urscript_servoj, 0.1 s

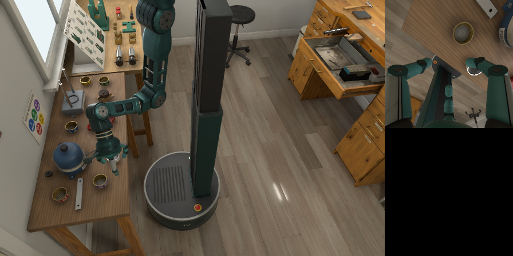R joints -39 3 114 36 -95 127, 300 259 120, -1 1 -100, 21 -98 -1, 78, tips 0 -48 152, 41 24 152, -41 24 152. Torso joints 818. Base. Camera 83 871 1048, -10 -63 -77, -99 13 2
servoj([-0.6730, 0.0509, 1.9863, 0.6255, -1.6567, 2.2142])
rq_move(120)
set_thumb([0.000, -0.048, 0.152])
set_index([0.041, 0.024, 0.152])
set_middle([-0.041, 0.024, 0.152])
set_torso([0.818])
set_base([0.000, 0.000, 0.0000])

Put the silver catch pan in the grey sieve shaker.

servoj([-0.5497, -0.0115, 1.9784, 0.6025, -1.5895, 2.1883])
set_thumb([0.000, -0.047, 0.152])
set_base([0.000, 0.000, -0.0006])
